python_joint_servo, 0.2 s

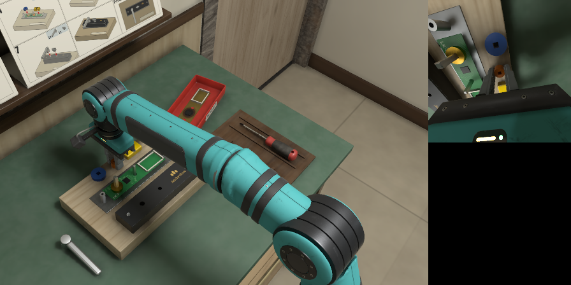R joints -2 23 78 0 79 88, 885 26 62, 0 0 -100, 100 7 0, 21. Base. Camera 250 427 992, 41 -52 -75, -72 -69 8
arm.servo_j([-0.032, 0.401, 1.359, 0.000, 1.376, 1.530])
arm.gripper.move(0.021)
base.move(0.000, 0.000, 0.000)

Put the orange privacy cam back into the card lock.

arm.servo_j([-0.032, 0.400, 1.356, 0.000, 1.381, 1.530])
arm.gripper.move(0.000)
